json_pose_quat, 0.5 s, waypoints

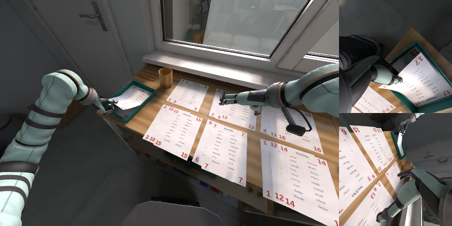R 513 -199 129, 34 -15 -93, 37 93 -1, 81, tips 13 -19 99, 17 98 99, 3 98 100. L 555 308 62, 75 -38 -53, 56 -5 83, 0, tips 12 -33 105, 14 -45 105, 5 -37 58. Base. Head 6 36. Camera 235 9 452, 59 9 -80, 10 -99 -3
{"right": {"position": [0.513, -0.199, 0.129], "rotation": [0.186, 0.186, 0.964, -0.040], "gripper": 0.081, "thumb": [0.013, -0.019, 0.099], "index": [0.017, 0.098, 0.099], "middle": [0.003, 0.098, 0.100]}, "left": {"position": [0.555, 0.308, 0.062], "rotation": [0.437, 0.693, 0.535, 0.206], "gripper": 0.000, "thumb": [0.012, -0.033, 0.105], "index": [0.014, -0.045, 0.105], "middle": [0.005, -0.037, 0.058]}, "base": [0.000, 0.000, 0.000], "head": [0.107, 0.628]}

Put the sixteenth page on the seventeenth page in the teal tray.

{"right": {"position": [0.513, -0.200, 0.128], "rotation": [0.186, 0.186, 0.964, -0.039], "thumb": [0.013, -0.019, 0.098], "middle": [0.003, 0.098, 0.101]}, "left": {"position": [0.533, 0.320, 0.075], "rotation": [0.439, 0.692, 0.533, 0.210], "gripper": 0.010, "thumb": [0.013, -0.023, 0.104], "index": [0.012, -0.056, 0.105], "middle": [0.005, -0.037, 0.062]}}
